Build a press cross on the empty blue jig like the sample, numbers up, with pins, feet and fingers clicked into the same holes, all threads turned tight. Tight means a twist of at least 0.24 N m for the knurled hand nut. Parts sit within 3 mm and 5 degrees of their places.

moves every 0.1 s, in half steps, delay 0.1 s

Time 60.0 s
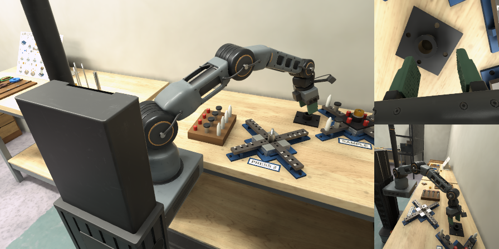C532 R623635482537593505514499401054e533565439

R515526519502480492500
R508514504502492496500
R502504500
hold
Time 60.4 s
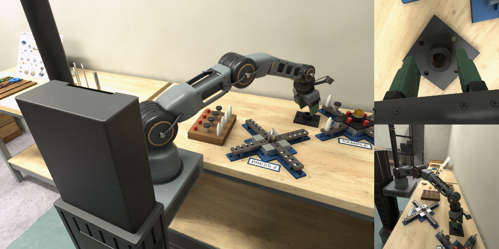C532 R627640488540591513531500405054e536573440

R500500500500500500500
hold
hold
R500516498
R500532496
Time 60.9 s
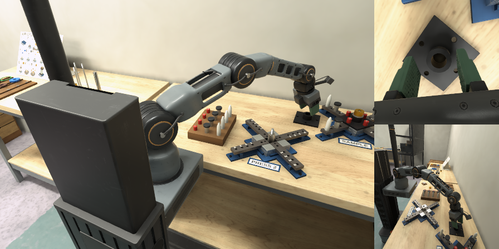C532 R627640487540591513531500405054e536573440

R500536496
R500528500500500500477
R498516500
R500508500
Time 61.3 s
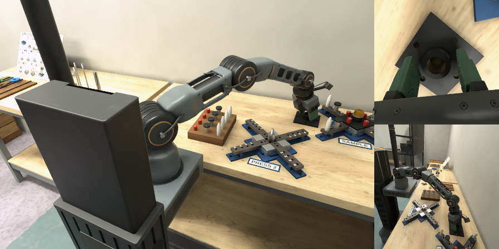C532 R627647487540591513531500405054e537576441

hold
R500500500
hold
hold
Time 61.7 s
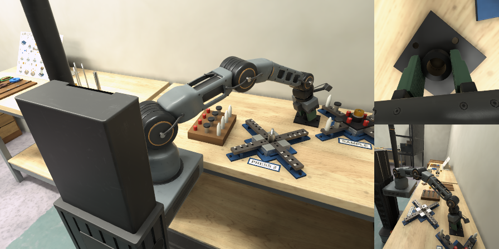C532 R627648487540591513531500405039e537576441

R500500500500500500492
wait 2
R500484500
R496466498500502500500
R475442478500512500500
R450428457500524500500
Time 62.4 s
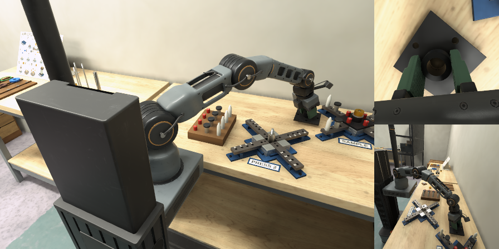C532 R627643486540591512530500404038e536574440

R430428436500532500500
R416442425500534500500
R411454419498534500500
R407458416498536502500
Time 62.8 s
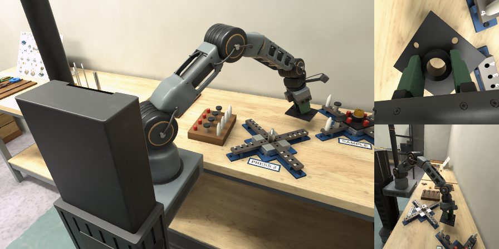C532 R611630473542590504507501400038e525549434

R407462416500536502500
R407464414500536500500
R405468414498536500500
R407476418498534500500
